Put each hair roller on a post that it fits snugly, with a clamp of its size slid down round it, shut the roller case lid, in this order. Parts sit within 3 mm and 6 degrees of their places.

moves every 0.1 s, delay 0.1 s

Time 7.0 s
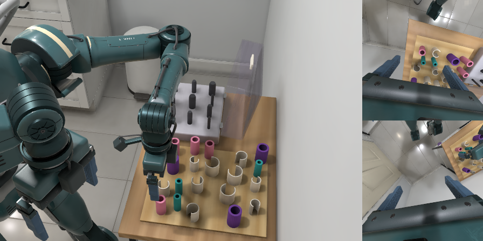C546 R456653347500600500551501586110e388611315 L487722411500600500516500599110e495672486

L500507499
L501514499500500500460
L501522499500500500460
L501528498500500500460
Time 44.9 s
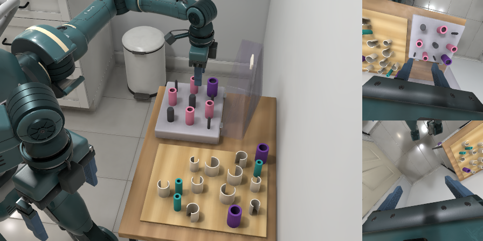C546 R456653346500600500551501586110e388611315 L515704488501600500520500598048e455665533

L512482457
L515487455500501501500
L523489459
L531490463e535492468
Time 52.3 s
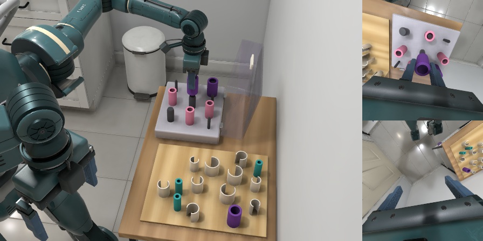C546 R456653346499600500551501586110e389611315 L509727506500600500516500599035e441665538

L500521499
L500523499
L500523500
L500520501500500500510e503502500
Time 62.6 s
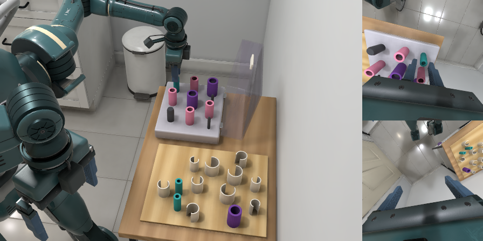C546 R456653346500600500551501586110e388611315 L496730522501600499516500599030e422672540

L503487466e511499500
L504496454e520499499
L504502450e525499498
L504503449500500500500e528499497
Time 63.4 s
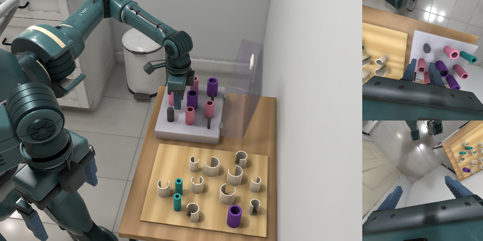C546 R456653346500600500551501586110e388611315 L499730482500600500516500599033e446669536

L503504448
L503505448
L502506448
L502506448
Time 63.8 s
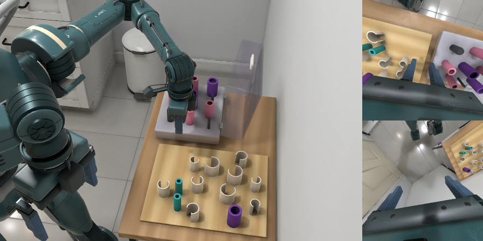C546 R456653346500600500551501586110e388611315 L500732459500600500516500599033e466666526

L501507448
L499508449e538496461
L498510452e533495460
L498512457
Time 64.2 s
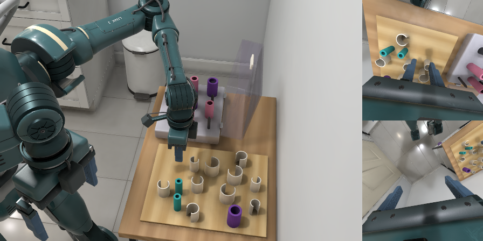C546 R456653346500600500551501586110e388611315 L499736437500600500516500599033e484664509

L498512466
L498510476
L499507487
L500504495
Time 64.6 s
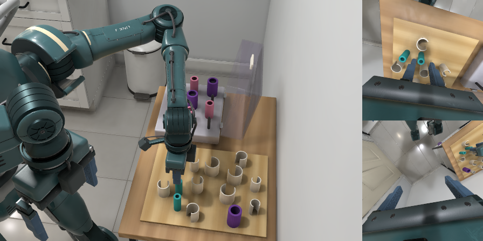C546 R456653346500600500551501586110e388611315 L498740426500600500515500599033e491665498

L500502499
hold
hold
L500508501
L501516501
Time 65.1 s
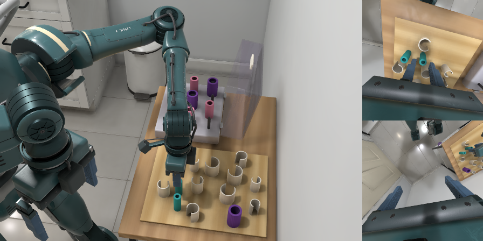C546 R456653346500600500551501586110e388611315 L499741426500600500516500599033e491666498

L501520500
L501519499500500499480
L500513500
L500506501500500500500
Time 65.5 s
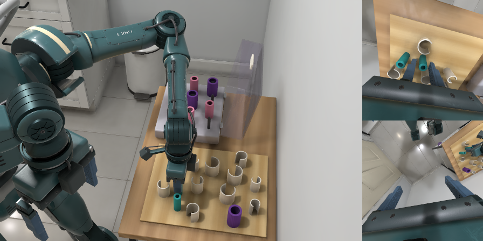C546 R456653346499600500551501586110e388611315 L499749426500600500516500599026e492669496

hold
L500501500
hold
L500501500500500500490
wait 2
L500498500
L500494501
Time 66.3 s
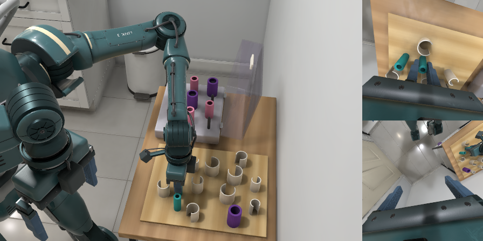C546 R456653346500600500551501586110e388611315 L499750426500600500516500599020e492669497

L501482503
L503471506
L507463512500501500500
L511461520e487486521
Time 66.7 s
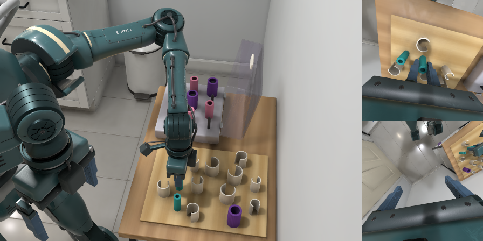C546 R456653346499600500551501586110e388611315 L500741428500600500516500599020e489666502

L516465529500501501500e483487525
L520473536501502501500
L522481541
L523487543501501500500
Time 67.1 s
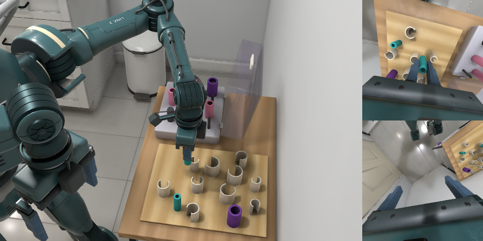C546 R456653346499600500551501586110e388611315 L507726441500600500518500598020e481663513

L522491545500501500500
L520492547500502500500
L517493548
L515493549
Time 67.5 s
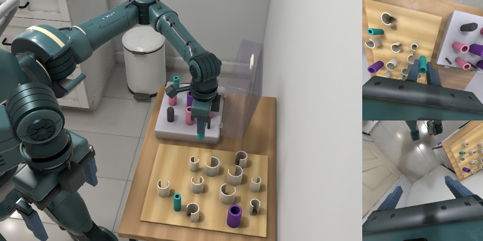C546 R456653346500600500551501586110e388611315 L517722461499600499520501598020e471665523

L513494549501501500500
L511494550501502500500
L508496550
L507497550500501500500
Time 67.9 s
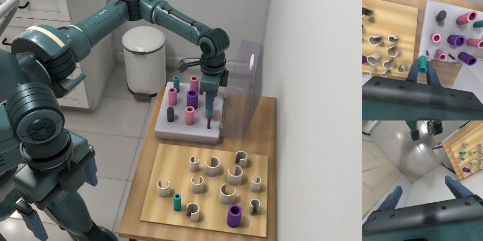C546 R456653346500600500551501586110e388611315 L522720483500600500522500597020e461667529

L506499548500501500500
L506501544500501500500e487505506
L504506533e491506503
L503509521
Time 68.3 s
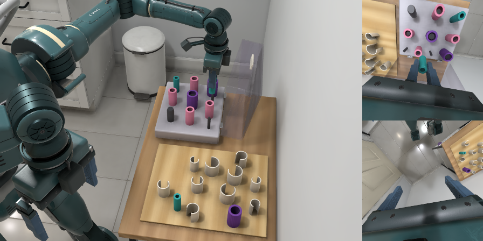C546 R456653346499600500551501586110e388611315 L525720503499600499524501597020e455669533

L502507511
L500505504
L500503500
L500503499
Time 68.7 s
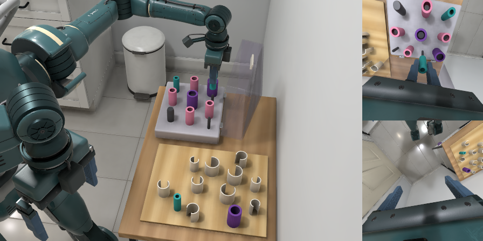C546 R456653346500600500551501586110e388611315 L526723507500600500524500597020e455669533

hold
hold
hold
L500507500500500499500
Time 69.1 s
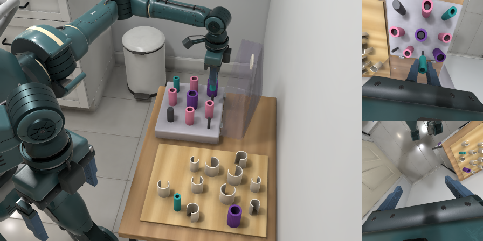C546 R456653346499600500551501586110e388611315 L526723507500600500524500597020e455669533

L501515500500500498500
L501519501500500498500
L500519500
L500521500
